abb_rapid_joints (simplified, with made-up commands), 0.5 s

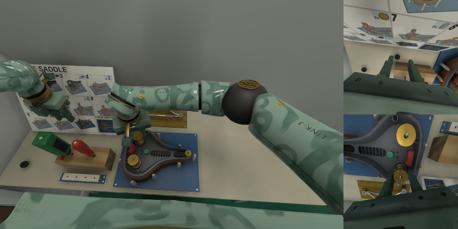R joints 75 -14 -98 72 -136 96 39, 361 149 105, -1 2 -100, -34 94 2, 38. L joints 99 75 -119 104 107 -77 -134, 402 430 135, 0 -1 -100, -9 -100 1, 39. Torso joints 379. Base. Camera 123 5 615, 56 4 -83, 6 -100 0
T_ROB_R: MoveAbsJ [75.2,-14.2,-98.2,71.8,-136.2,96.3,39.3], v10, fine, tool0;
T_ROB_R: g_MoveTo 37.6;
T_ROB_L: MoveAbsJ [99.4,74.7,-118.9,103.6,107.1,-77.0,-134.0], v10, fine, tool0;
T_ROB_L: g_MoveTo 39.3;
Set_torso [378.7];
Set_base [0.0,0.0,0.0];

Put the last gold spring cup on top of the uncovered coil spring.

T_ROB_R: MoveAbsJ [75.2,-14.7,-98.8,71.1,-136.3,96.5,39.2], v10, fine, tool0;
T_ROB_R: g_MoveTo 29.7;
